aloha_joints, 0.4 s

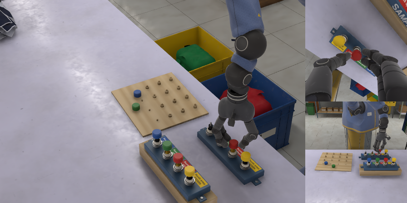R joints -29 143 12 118 -43 26 -119, 657 -419 996, 0 1 -100, 0 -100 -1, 30, tips 0 -27 177, 15 26 178, -15 26 178. Torso joints 626. Base. Camera 1848 -162 2124, -71 -32 -62, -38 92 -4
[-0.513, 2.498, 0.217, 2.063, -0.750, 0.459, -2.086, 0.20, 0.000, -0.027, 0.177, 0.015, 0.026, 0.178, -0.015, 0.026, 0.178, 0.626, 0.000, 0.000, 0.000]

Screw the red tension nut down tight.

[-0.508, 2.499, 0.214, 2.067, -0.749, 0.456, -2.716, 0.12, 0.000, -0.021, 0.177, 0.015, 0.020, 0.178, -0.015, 0.021, 0.178, 0.625, 0.000, 0.000, 0.000]
